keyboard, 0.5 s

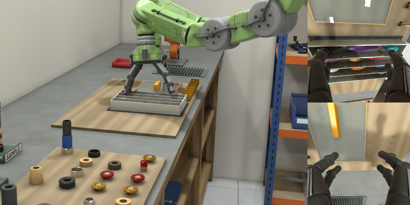R -10 393 1918, 0 100 0, -98 0 20, 89, tips 18 -53 147, 18 52 146, -18 52 147, -18 -52 147. L -3 409 1638, 8 97 -22, 98 -12 -18, 126, tips 18 74 147, 18 -75 146, -18 -74 147, -18 74 147. Base. Camera 1262, 1 26 96, 100 -3 0

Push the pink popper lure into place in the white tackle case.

L> d4 r6
